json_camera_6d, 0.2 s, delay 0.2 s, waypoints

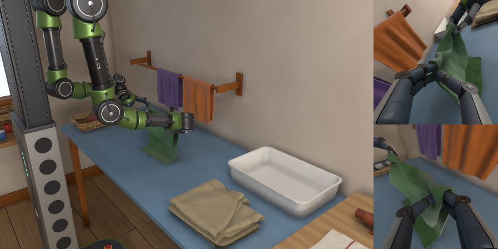R -68 -6 1637, 3 1 100, 100 -6 -3, 0, tips 0 -6 146, 12 3 148, -12 4 147. L -205 -82 1762, 91 40 -7, -39 82 -42, 0, tips 0 4 141, 12 -6 144, -12 -5 144. Base. Camera 811, -3 -93 -38
{"right": {"position": [-0.068, -0.006, 1.637], "rotation": [-0.059, -0.998, 0.008, 0.998, -0.059, -0.027], "gripper": 0.000, "thumb": [0.000, -0.006, 0.146], "index": [0.012, 0.003, 0.148], "middle": [-0.012, 0.004, 0.147]}, "left": {"position": [-0.205, -0.082, 1.762], "rotation": [0.109, -0.416, -0.903, -0.393, 0.816, -0.424], "gripper": 0.000, "thumb": [0.000, 0.004, 0.141], "index": [0.012, -0.006, 0.144], "middle": [-0.012, -0.005, 0.144]}, "base": [0.000, 0.000, 0.000]}

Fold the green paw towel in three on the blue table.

{"right": {"position": [-0.047, 0.006, 1.658], "rotation": [-0.106, -0.994, 0.029, 0.994, -0.105, 0.012], "gripper": 0.000, "thumb": [0.000, 0.023, 0.127], "index": [0.012, -0.022, 0.133], "middle": [-0.012, -0.019, 0.133]}, "left": {"position": [-0.179, -0.065, 1.790], "rotation": [0.073, -0.373, -0.925, -0.449, 0.816, -0.364], "gripper": 0.000, "thumb": [0.000, -0.014, 0.130], "index": [0.012, 0.009, 0.137], "middle": [-0.012, 0.011, 0.136]}, "base": [0.000, 0.000, 0.000]}
